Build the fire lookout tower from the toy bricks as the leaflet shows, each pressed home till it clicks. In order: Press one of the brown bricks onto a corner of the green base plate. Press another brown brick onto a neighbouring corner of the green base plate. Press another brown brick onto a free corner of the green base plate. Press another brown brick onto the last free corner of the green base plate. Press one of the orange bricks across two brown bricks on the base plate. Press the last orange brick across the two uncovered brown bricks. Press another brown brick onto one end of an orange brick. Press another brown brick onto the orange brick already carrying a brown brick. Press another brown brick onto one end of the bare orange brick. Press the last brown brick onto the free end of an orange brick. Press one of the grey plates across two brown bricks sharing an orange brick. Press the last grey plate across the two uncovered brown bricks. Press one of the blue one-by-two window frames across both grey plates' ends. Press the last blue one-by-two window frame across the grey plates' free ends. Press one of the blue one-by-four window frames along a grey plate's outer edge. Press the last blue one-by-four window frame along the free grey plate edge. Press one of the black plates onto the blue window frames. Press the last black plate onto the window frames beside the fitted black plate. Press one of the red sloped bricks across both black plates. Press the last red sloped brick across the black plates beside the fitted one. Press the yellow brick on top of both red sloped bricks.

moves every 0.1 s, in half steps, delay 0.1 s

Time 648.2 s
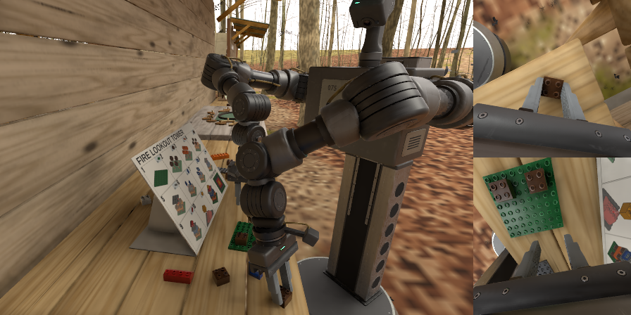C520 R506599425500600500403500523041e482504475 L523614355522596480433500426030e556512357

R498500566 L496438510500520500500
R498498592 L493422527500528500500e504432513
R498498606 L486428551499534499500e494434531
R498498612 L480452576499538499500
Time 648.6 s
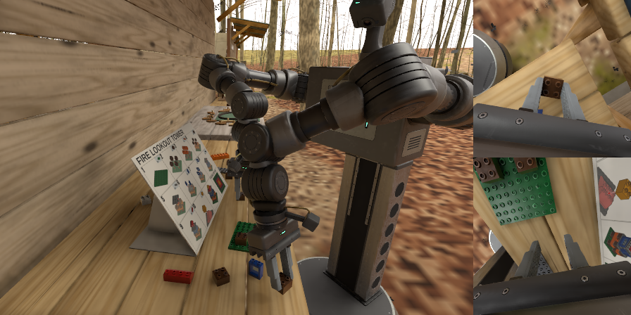C520 R505599437500600500403500523041e478504485 L522603357519596478424500435030e557503357

R498500609 L474478593499538499500
R496500609 L472492599500538500500
R498500603e484496586 L473496600501538499500
R498500598e490496583 L474494602503538500500
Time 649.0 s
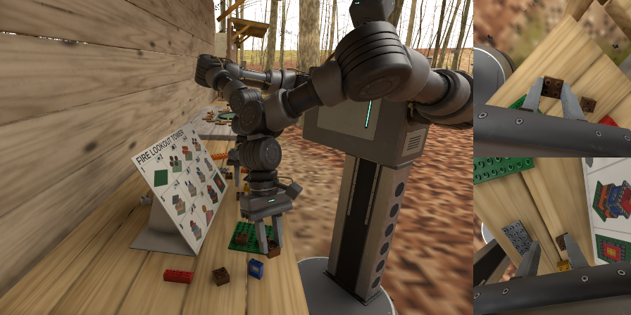C520 R505599459500600499403500523041e472503503 L517597374513595473410500457030e552496368

R500500582 L474494602501538501500
R500500565 L473494600501536501500
R499500541 L472496599500536500500e476492583
R500500520 L472498602500538500500
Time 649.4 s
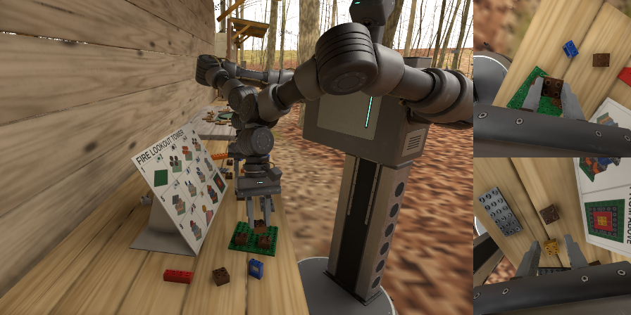C520 R505599476500600499403500523041e471503519 L512596395505596471402500482030e547495382

L474508593500538500500
L479526578500538500500
L484540552501534501500
L491546528501526501500e489542508
